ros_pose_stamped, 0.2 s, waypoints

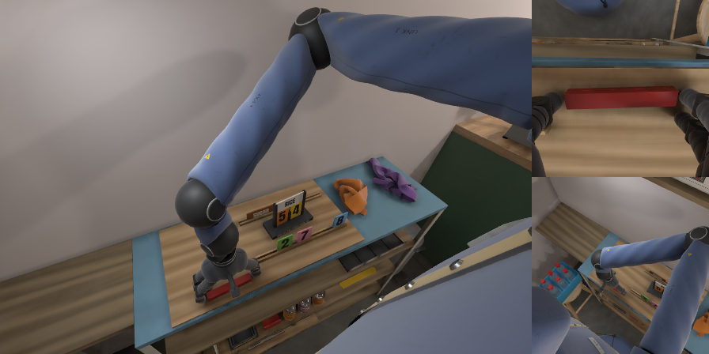R 446 180 32, 10 2 -99, 4 100 2, 137, tips 0 -80 176, 15 79 178, -15 79 178. Camera 133 195 701, 68 -29 -68, -40 -91 -1
pose: {position: {x: 0.4456, y: 0.1804, z: 0.0323}, orientation: {x: 0.023, y: 0.998, z: 0.010, w: 0.052}}
gripper: {position: 0.1368}
thumb: {thumb_x: 0.0000, thumb_y: -0.0802, thumb_z: 0.1764}
index: {index_x: 0.0152, index_y: 0.0791, index_z: 0.1778}
middle: {middle_x: -0.0152, middle_y: 0.0791, middle_z: 0.1781}

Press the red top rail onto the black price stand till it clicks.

pose: {position: {x: 0.4455, y: 0.1804, z: 0.0324}, orientation: {x: 0.023, y: 0.998, z: 0.010, w: 0.052}}
gripper: {position: 0.1126}
thumb: {thumb_x: 0.0000, thumb_y: -0.0676, thumb_z: 0.1763}
index: {index_x: 0.0152, index_y: 0.0661, index_z: 0.1778}
middle: {middle_x: -0.0152, middle_y: 0.0671, middle_z: 0.1781}
